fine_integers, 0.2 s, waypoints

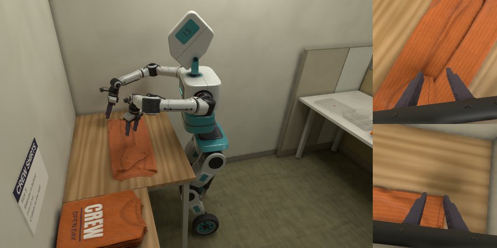R 652 -278 853, 34 4 -94, 14 -99 0, 42. L 471 16 886, 20 -17 -97, -67 -74 0, 58. Base. Camera 352 1398 1771, -15 -84 -52, -99 16 2
65240,-27839,85286,-30659,-2123,-5394,4179,47077,1615,88650,28225,-10932,3785,5760,0,0,0

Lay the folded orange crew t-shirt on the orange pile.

65200,-27870,85361,-30669,-2051,-5433,4178,47094,1677,88619,28289,-10723,3671,5460,0,-2,4
